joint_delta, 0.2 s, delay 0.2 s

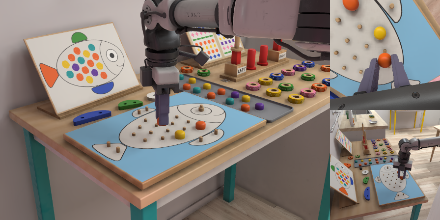R joints -57 95 103 57 79 82 109, 823 325 844, 0 1 -100, -95 31 0, 23. Torso joints 605. Base. Camera 142 730 1200, 79 -48 -40, -52 -85 -1

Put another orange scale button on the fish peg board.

R503481509495510483500477
